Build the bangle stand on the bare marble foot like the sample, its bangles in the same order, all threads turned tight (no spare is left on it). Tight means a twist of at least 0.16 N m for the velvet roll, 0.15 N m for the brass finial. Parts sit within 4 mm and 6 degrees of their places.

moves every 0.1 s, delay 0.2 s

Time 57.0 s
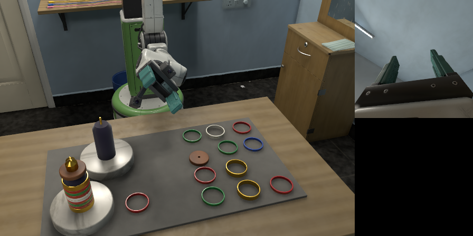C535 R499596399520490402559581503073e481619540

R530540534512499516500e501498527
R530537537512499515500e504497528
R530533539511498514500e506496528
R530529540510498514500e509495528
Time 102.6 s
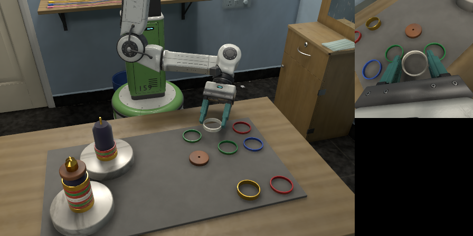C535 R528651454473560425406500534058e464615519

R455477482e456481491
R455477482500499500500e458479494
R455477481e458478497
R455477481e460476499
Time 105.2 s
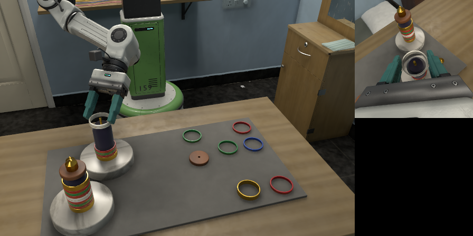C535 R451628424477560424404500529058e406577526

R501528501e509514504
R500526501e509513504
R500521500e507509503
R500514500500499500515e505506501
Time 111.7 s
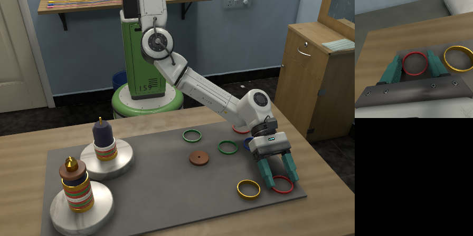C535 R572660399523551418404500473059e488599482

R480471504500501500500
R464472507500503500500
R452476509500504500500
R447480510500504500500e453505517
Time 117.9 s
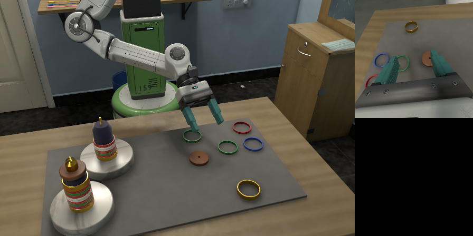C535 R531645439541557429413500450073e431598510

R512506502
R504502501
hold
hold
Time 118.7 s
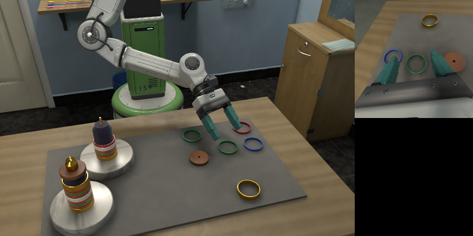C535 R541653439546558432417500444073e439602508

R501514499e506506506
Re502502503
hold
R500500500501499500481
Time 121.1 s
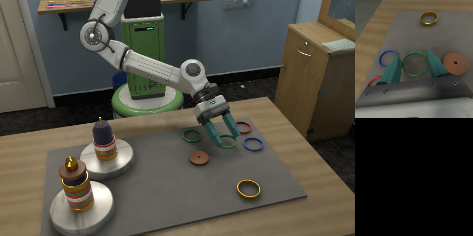C535 R539653437545558432416500445059e437601508

R451477491500508500500e468479512
R451477492500508500500e470479514
R450477491500509500500
R450477491500509500500
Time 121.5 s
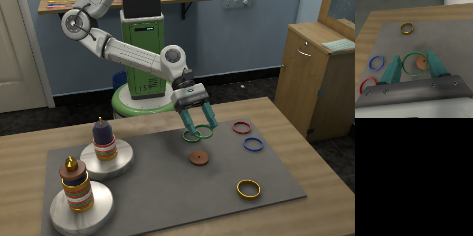C535 R517640434536558427410500456059e420590513

R450477491500508500500
R451477492499508500500e476477518
R451478492500509500500e479478520
R450477492500509500500e480476519
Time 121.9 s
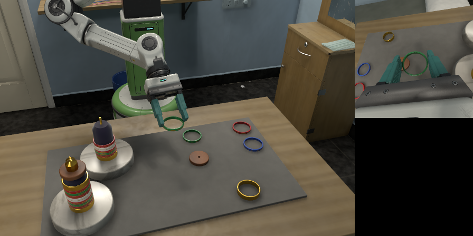C535 R495630430527558423406500467059e408579520

R449478491500508500500e481474518
R449481492500508500500
R449487491500509500500
R450493492500509501500
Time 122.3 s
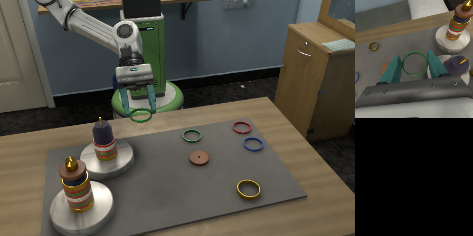C535 R473621427517558420402501479059e400568528

R460498494500507500500
R472501496499505500500
R486501498
R495500499
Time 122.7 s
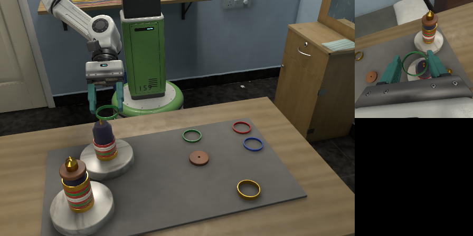C535 R456619424508558419401500490059e397563533

hold
hold
hold
hold
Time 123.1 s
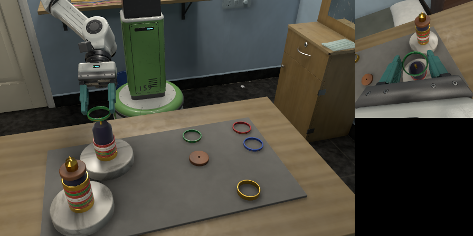C535 R452619424507558419400500492059e397563534

R501500500
hold
R501500500
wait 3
R500508500e504509503
R500518501e507516505
R500526501e509519505
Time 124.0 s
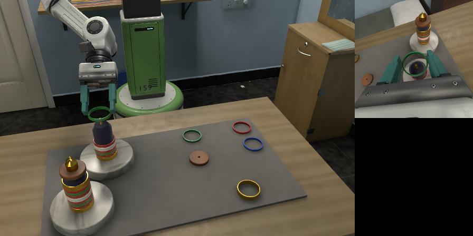C535 R452619424507558419400500492059e398564535

R499529500e511521505
R500530500e512522506
R500528501e512521506
R500522501e510516504
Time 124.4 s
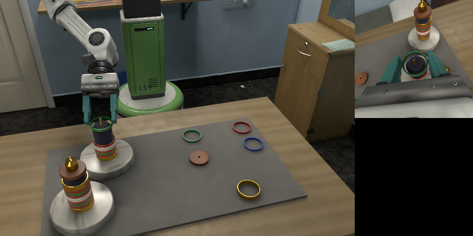C535 R452631424507558419400500492059e402573537

R500515500501500500514e507511503
R500507500e503505501
Re500501500
hold
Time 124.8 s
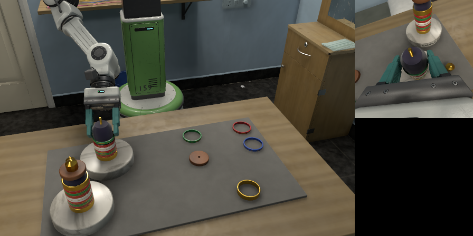C535 R452639424507558419400500492059e405578538

hold
hold
hold
hold
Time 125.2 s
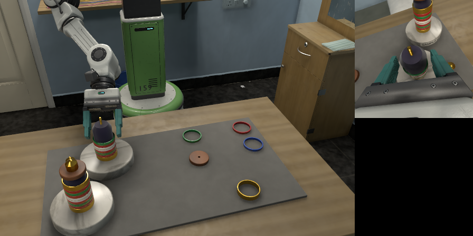C535 R452639424507558419400500492073e405578538

hold
hold
R499500500
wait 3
R500489505
R500478510
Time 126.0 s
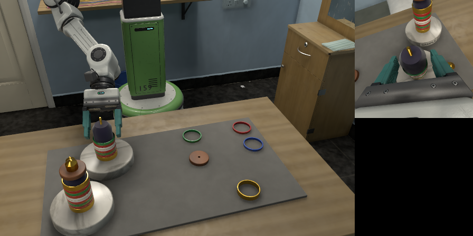C535 R452639424507558419400500492073e405578538

R502466516500499500500
R508460520500497500500
R525468521500491500500
R543483520500486500500e495489495
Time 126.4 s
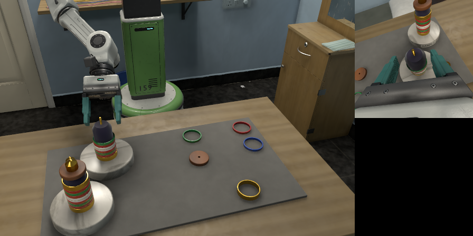C535 R453628429508558419400500491073e401572540

R554494518500484500500
R557498518500483500500
R557500518500482500500
R556500518500482500500e505504474
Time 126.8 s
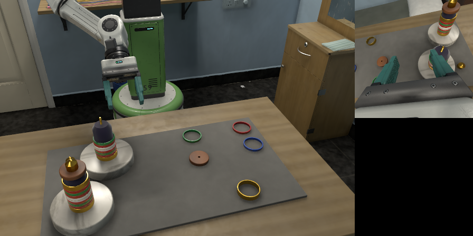C535 R474622438526558423405500468073e398565536

R556499518500483500500e507506471
R555500518501483500500e508505466
R555500518501482500500e511504462
R556500519500482500500
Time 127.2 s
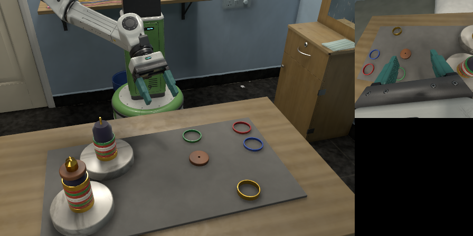C535 R499622445544559432416500445073e400567523

R555503519500483500500
R554508519500483500500
R551516518500484500500e526515466
R548524517501485500500e528521473
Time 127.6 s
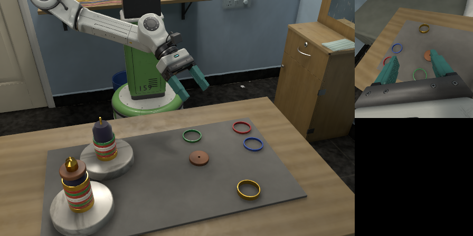C535 R522623453560559446433500425073e408570505

R543531516501486500500
R539536515500487500500
R536538514500488500500
R534538512500489500500
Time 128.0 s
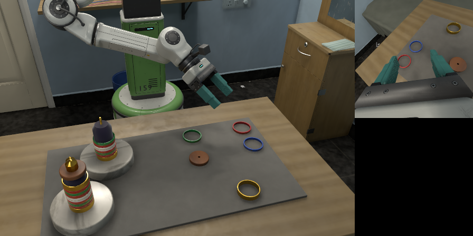C535 R542636460570559460450500413073e420580495

R526530509500491500500
R517520507500494500500
R508510504
R503503501
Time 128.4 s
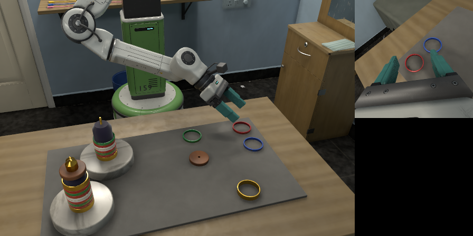C535 R553649464575559470462500407073e431588492

hold
hold
R504510498e506508505
R509520497e512515509
R509524497e513517511
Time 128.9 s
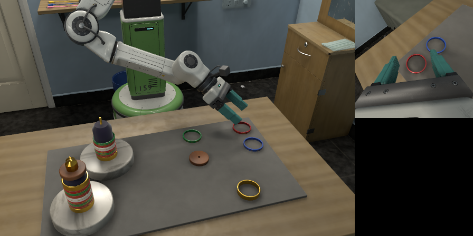C535 R554651464575559470463500407073e432589493

R505522498e510514511
R501514499e505508507
Re501503503
hold
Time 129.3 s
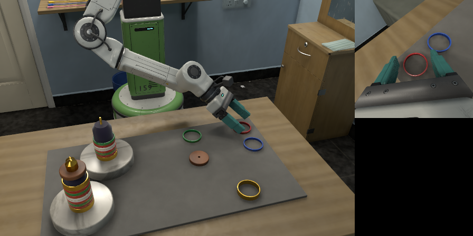C535 R557660463575559470463500407073e437595497

R500499500500500500481
hold
hold
hold
hold
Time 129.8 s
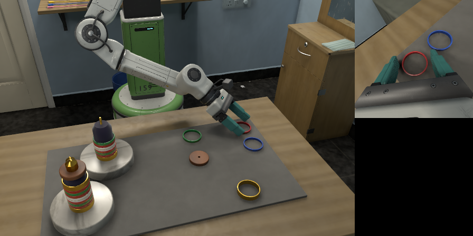C535 R557661463575559470463500407072e437595497

hold
hold
R500500500500500500495
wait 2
R499488500
R496476499500501500500
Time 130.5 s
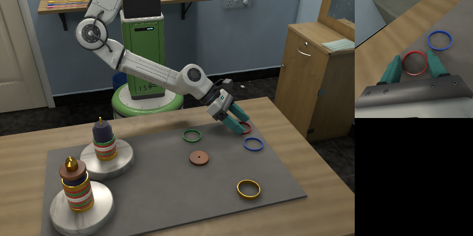C535 R557661463575559470463500407058e437595497

R482470493500504500500
R466470486500508500500e470479505
R455473482500511500500e464480516
R451477481500512500500e464480521
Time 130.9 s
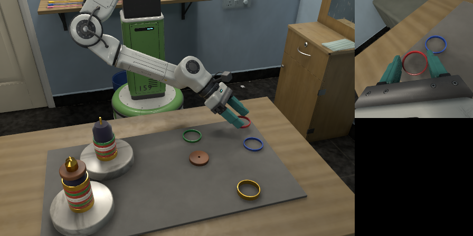C535 R552651461573559467459500409058e429588495

R450478480500512500500e466480523
R449479479500512500500
R449479479500513500500
R449479480500513500500
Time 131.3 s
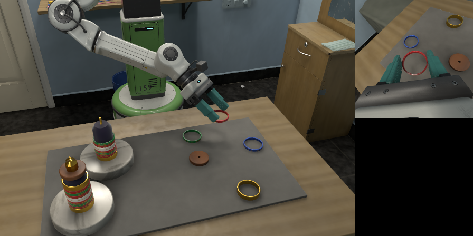C535 R531641453566559455443500418058e414578504

R449479480500512500500
R449479480500512500500e478478526
R449479480500513500500
R449479480500513500500
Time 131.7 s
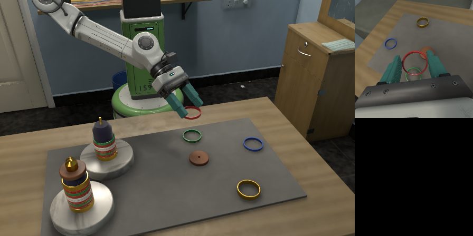C535 R508632444557560443429500429058e403568514

R449479480499512500500
R449479480499512500500
R448482480500513500500
R447487480500513500500e492484518
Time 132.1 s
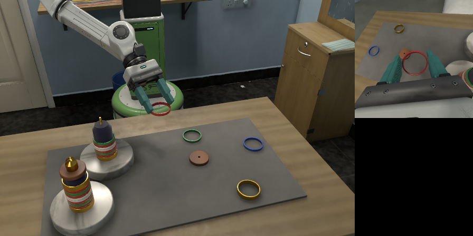C535 R489624437547559435419500442058e398560522

R446494480500513501500e495493520
R448499481500513500500e497498518
R458502485500510500500
R471502490500507500500
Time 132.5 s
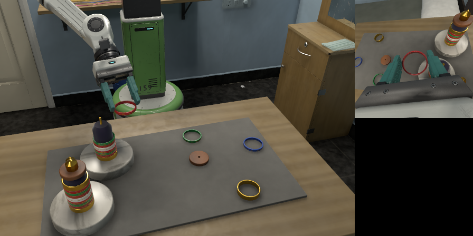C535 R463618428532560426408500460058e394553532

R486501495
R495500498
hold
R501500500
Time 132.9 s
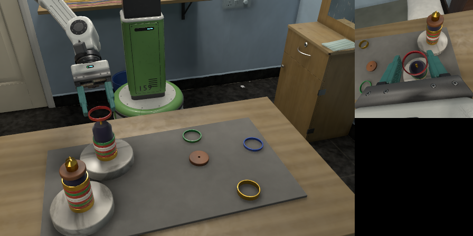C535 R453619424526560424405500468058e393552533

hold
hold
hold
R501500500
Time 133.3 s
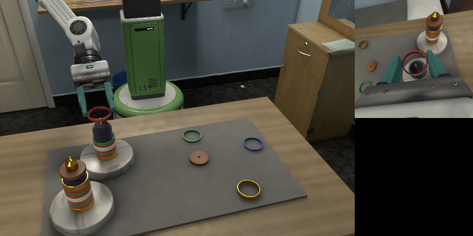C535 R453619424526559424405500468058e393553533

hold
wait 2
R500508501
R500516502
R499523502
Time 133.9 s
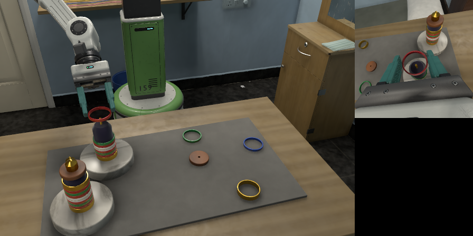C535 R453619424526559424405500468058e394554533

R499526501
R500527500
R501525500
R500520501
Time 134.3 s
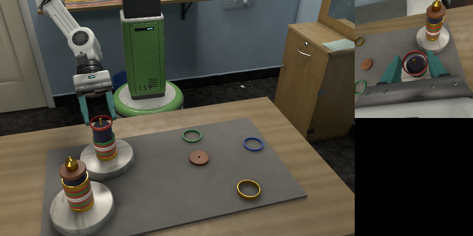C535 R453630424526559424405500468058e397563535

R500513501500500500515
R500506500
R500502500
hold
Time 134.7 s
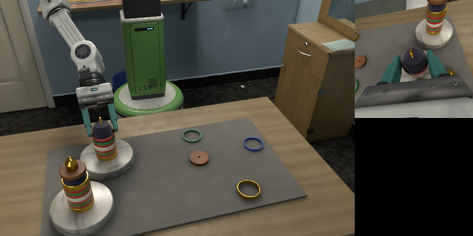C535 R453637425526559424405500468058e399569536

hold
hold
hold
hold
hold
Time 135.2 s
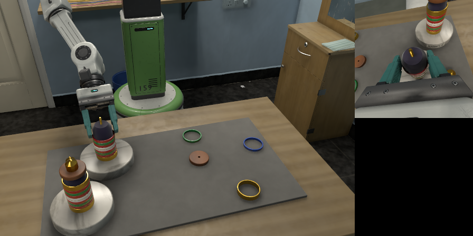C535 R453637425526559424405500468063e400569536

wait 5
R499499500
hold
hold
hold
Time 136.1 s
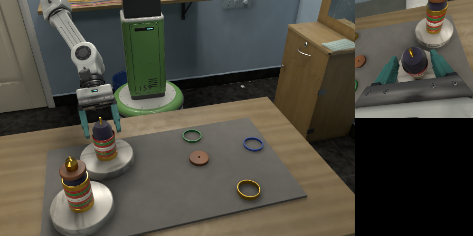C535 R453637424526559424405500468073e399568536

R500488500
R501475500
R507463498500501500500e489474492
R516458495499501500500
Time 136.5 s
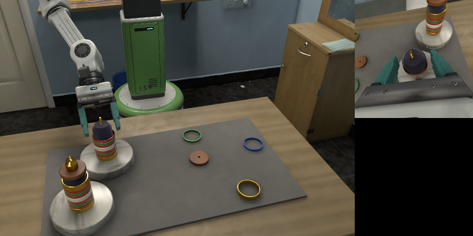C535 R453632424526559424405500468073e397564535

R533469491499501500500
R547486488499502500500
R555497486499502500500
R555500486498502499500
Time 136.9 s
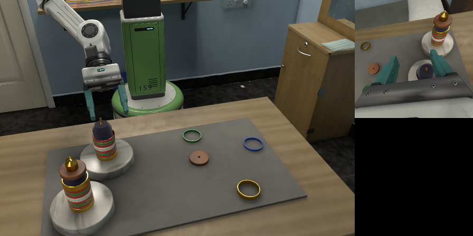C535 R463620422524559423405500470073e395558529

R554504486498502499500e528534464
R553508486499503500500e533535465
R553512486499502500500
R552516486498502500500
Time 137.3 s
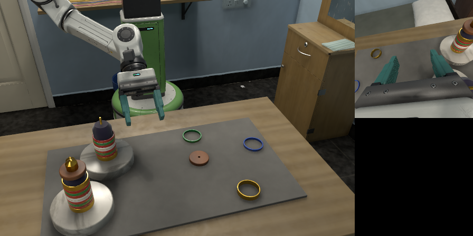C535 R489621414522557421404500474073e408573508

R550521487
R549524488499502499500
R548525488499502499500e548532483
R549525488498502500500
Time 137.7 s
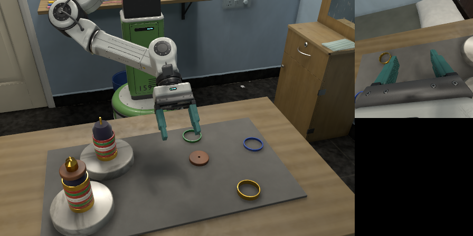C535 R510630408520556419403500476073e426586496

R548525487498502500500
R548525488499502499500
R548525488499502499500
R546523488
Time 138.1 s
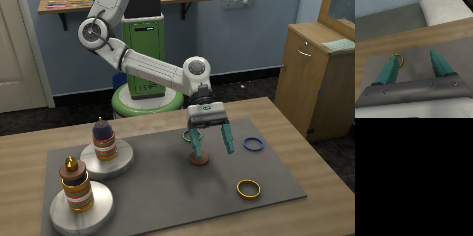C535 R531641402517554418402500479073e448596489

R537519490499501500500
R525512493
R512505496499500500500
R503501498
